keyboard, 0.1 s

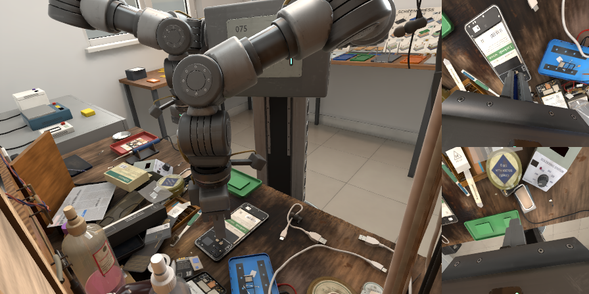R -107 333 636, 0 100 0, -68 0 73, 0. L -45 382 382, -1 100 0, 6 0 -100, 8. Base. Camera 425, -5 47 88, 99 11 0

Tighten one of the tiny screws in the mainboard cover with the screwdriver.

L> d1 w1 e11 x8
